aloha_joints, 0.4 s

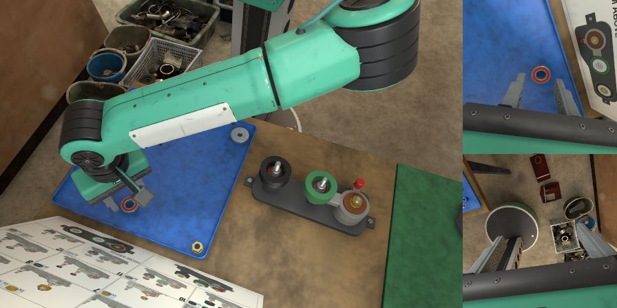R joints 117 76 -84 123 -66 113 -128, 398 -381 1160, 0 0 -100, 0 -100 0, 110. L joints 100 14 -116 76 -74 70 -60, 668 46 892, -1 0 -100, 89 -45 -1, 45. Torso joints 604. Camera 822 317 1472, -48 -20 -85, -44 89 4
[1.743, 0.249, -2.022, 1.326, -1.287, 1.223, -1.053, 0.41, 2.044, 1.330, -1.464, 2.142, -1.143, 1.970, -2.235, 1.00, 0.604]

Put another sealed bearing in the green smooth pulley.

[1.728, 0.241, -2.021, 1.312, -1.298, 1.213, -1.048, 0.41, 2.044, 1.330, -1.464, 2.141, -1.143, 1.971, -2.236, 1.00, 0.604]
